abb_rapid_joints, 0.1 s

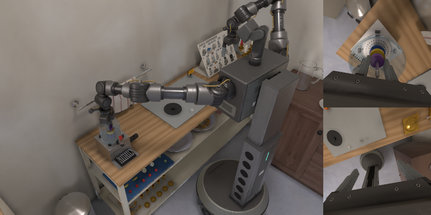R joints 149 29 -121 133 -56 38 -169, 372 -200 1175, 0 0 -100, 0 -100 0, 110. L joints 105 58 -132 48 -73 25 -59, 494 690 948, 0 0 -100, 64 -77 0, 36. Torso joints 755. Base. Camera -621 1094 2094, 61 -44 -66, -61 -79 -4
T_ROB_R: MoveAbsJ [149.1,28.8,-120.8,132.5,-55.9,38.1,-168.7], vmax, fine, tool0;
T_ROB_R: g_MoveTo 110.0;
T_ROB_L: MoveAbsJ [104.7,57.7,-131.7,48.1,-72.8,25.1,-58.9], vmax, fine, tool0;
T_ROB_L: g_MoveTo 36.4;
Set_torso [754.6];
Set_base [0.0,0.0,0.0];

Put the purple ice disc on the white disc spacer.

T_ROB_L: MoveAbsJ [104.6,57.7,-131.8,48.0,-72.8,25.2,-58.9], vmax, fine, tool0;
T_ROB_L: g_MoveTo 47.4;
